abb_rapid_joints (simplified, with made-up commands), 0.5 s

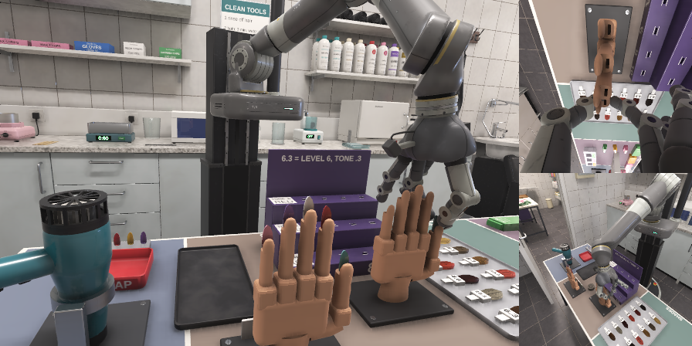R joints -27 58 -38 85 39 63 142, 704 79 170, 6 20 -98, -98 22 -2, 13, tips 0 -19 176, 30 111 167, 0 17 178, -30 114 166. Torso joints 897. Camera 998 -436 342, -86 45 -22, 45 89 5
MoveAbsJ [-26.7,57.9,-37.6,84.9,38.9,63.3,142.2], v10, fine, tool0;
g_MoveTo 13.0;
Set_thumb [0.0,-19.2,175.6];
Set_index [30.3,111.4,166.9];
Set_middle [0.0,17.1,177.8];
Set_ring [-30.3,113.6,166.3];
Set_torso [896.6];

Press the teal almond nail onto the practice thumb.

MoveAbsJ [-26.9,57.0,-38.0,85.1,38.0,64.1,142.4], v30, fine, tool0;
g_MoveTo 14.5;
Set_thumb [0.0,-20.2,175.5];
Set_index [30.3,123.6,157.7];
Set_middle [0.0,17.8,177.8];
Set_ring [-30.3,123.4,158.6];
